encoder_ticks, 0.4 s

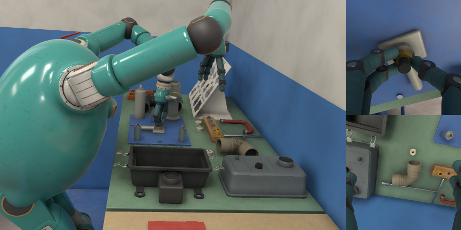R joints 137 59 -85 90 118 -98 -28, 494 -115 294, 0 0 -100, 0 100 0, 126, tips 0 -75 146, 12 74 147, -12 74 147. L joints 123 68 -105 121 -80 67 -56, 410 170 50, -7 1 -100, -63 -78 3, 13, tips 0 18 145, 12 -14 146, -12 -10 146. Torso joints 408. Base. Camera -64 -1194 572, 35 88 -32, 94 -34 7
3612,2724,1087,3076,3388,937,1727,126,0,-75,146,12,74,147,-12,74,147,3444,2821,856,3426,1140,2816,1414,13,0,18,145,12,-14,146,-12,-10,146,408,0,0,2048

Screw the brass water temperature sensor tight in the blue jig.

3612,2725,1087,3077,3388,937,1726,126,0,-75,146,12,74,147,-12,74,147,3422,2823,886,3421,1140,2829,805,0,0,3,139,12,2,140,-12,0,142,408,0,0,2048
